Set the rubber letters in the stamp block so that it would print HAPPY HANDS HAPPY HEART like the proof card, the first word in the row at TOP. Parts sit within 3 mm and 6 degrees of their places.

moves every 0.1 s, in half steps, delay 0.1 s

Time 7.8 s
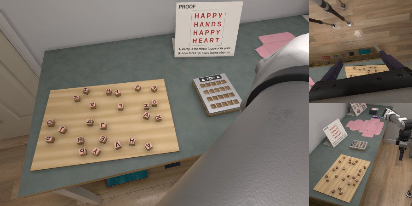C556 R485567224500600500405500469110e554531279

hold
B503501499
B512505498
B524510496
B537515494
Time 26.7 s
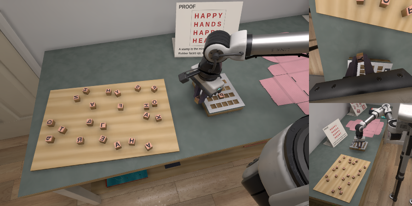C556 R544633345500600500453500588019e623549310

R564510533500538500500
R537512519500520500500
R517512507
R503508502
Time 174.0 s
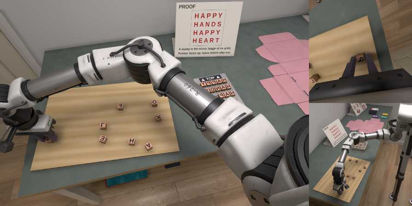C556 R408645307500600500400500496030e495572328

hold
hold
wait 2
R500482500
R503462502
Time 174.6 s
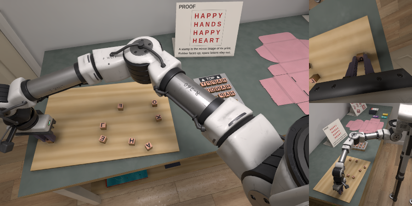C556 R408645307500600500400500496019e495572328

R526444508500504500500
R554442515500508500500
R587458525500514500500
R612480530500520500500
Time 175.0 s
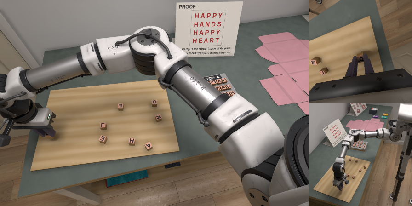C556 R413635309500600500400500499019e501566332

R623494534498528499500e614494554
R625498535498534499500e619494546
R624500533498536499500e622490536
R626500534499536497500e623490527
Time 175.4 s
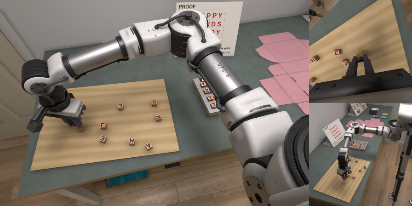C556 R437632316499600500401499517019e524563343

R626500534499536497500e628488519
R624500533498534499500e631488509
R624502533498534499500e630492499
R623500534498536499500
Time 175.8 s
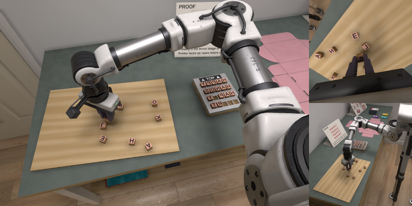C556 R463632324499600500409499541019e550561348

R623500534499536497500
R623502534499536497500
R623502534500536500500
R623500534500534500500
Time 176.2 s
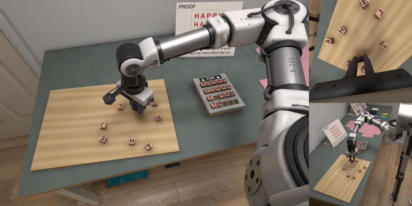C556 R488632331500600500422500563019e578559344

R623498534500534500500
R623500534499534497500
R622500533499534497500
R622500533500534500500
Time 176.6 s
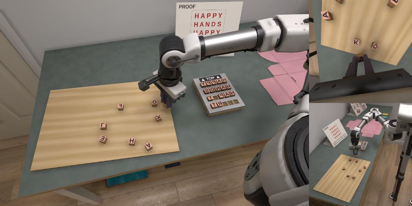C556 R514632339499600500440500580019e604557331

R622500533500536500500e590498409
R622500533501534498500e577502411
R619502534501530498500
R613504533500526500500
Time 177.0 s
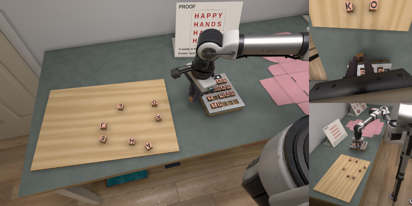C556 R540632346500600500462500593019e623556312

R593508526500518500500
R570510520501510498500
R541514512
R519512507
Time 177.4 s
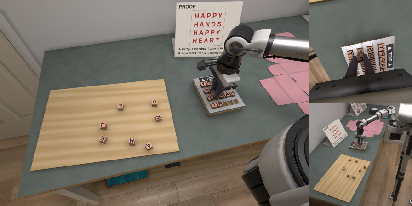C556 R560633352500600500475500597019e632557298

hold
R500502500
hold
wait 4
R498506499499502502500
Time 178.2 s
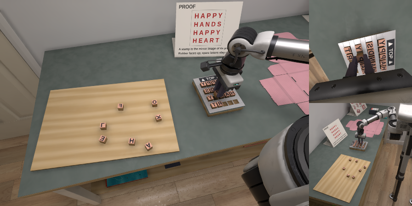C556 R562635353500600501476500597019e632557297

R498512499
R498514499
R500514500
R500512500
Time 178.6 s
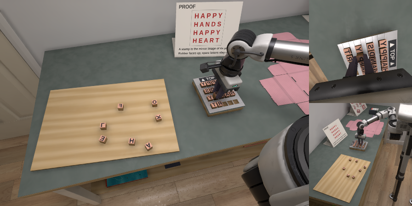C556 R562637352499600500476500597019e632559298

R499512502
R500512500
R500512500
R500512500
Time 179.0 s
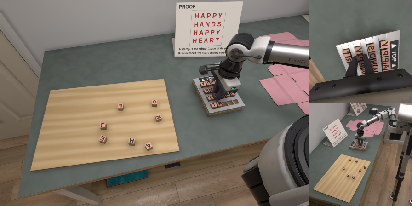C556 R562640352499600500476500597019e632560298

R500510500
hold
hold
R500502500500500500510
R500500500500500500507
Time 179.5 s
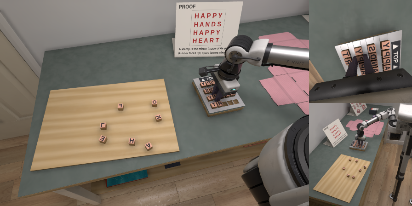C556 R562641352500600500476500597019e632561298

hold
hold
hold
hold
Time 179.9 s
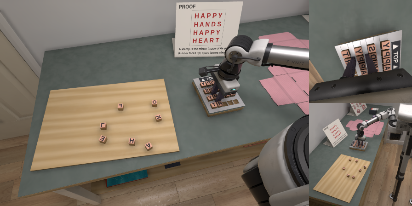C556 R562641352500600500476500597026e632561298

hold
hold
R500482500
R495466497500502500505
R469460482
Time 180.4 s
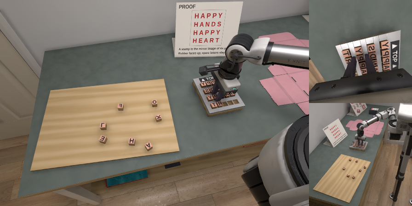C556 R562639352500600500477500597026e632560298

R435468465500504500500
R408480451498508499500
R397492443498510499500
R392498440500510500500
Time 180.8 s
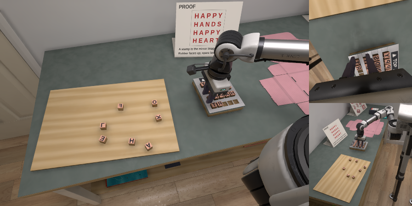C556 R547633344500600500481500598031e629556303

R390500439500512500500
R390500439500512500500e427508587
R390500439500512500500
R392500440499512502500
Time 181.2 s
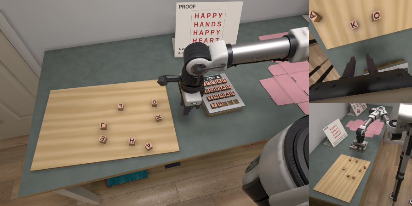C556 R525633331500600501489499599031e616556321

R392500440497512501500
R390500439497512501500
R390500439500512500500
R395504442500512500500
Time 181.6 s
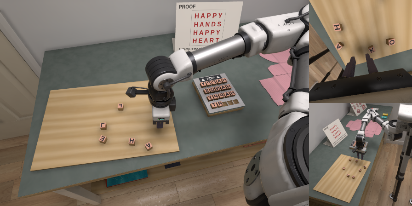C556 R502633318500600500498500600031e592557338

R402508446500512500500
R421518457499510502500
R444524470499508502500e425524514
R470524485e461524507
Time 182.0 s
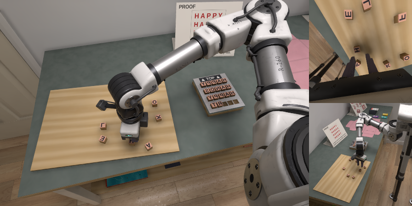C556 R483636308500600500505500600031e565559346

R490516494
R498508499
R500502500
hold
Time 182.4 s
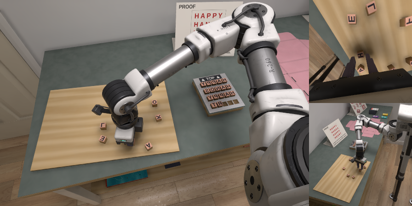C556 R480639306500600500507500600031e560562347

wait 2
R500508500
R500516500
R499522502
R499522502
